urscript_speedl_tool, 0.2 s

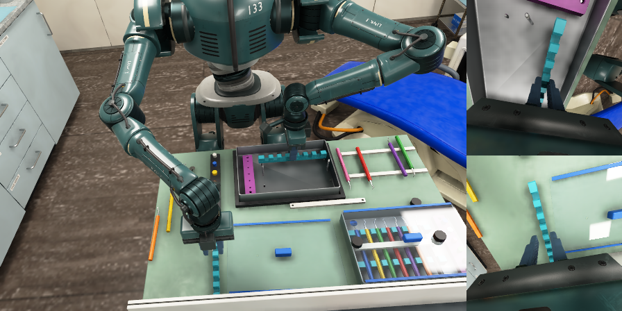R -107 734 395, 0 100 0, 100 0 5, 24. L 119 752 709, 0 100 1, -4 -1 100, 13. Base. Camera 1647, -6 72 69, 100 8 0

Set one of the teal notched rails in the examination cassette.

speedl(in_tool([-0.003, -0.004, 0.020, 0.00, 0.00, 0.00]), a=5) # right
rq_move(198) # right
speedl(in_tool([-0.007, -0.001, 0.006, 0.00, 0.00, 0.00]), a=5) # left
rq_move(255) # left
set_base([0.000, 0.000, 0.00])
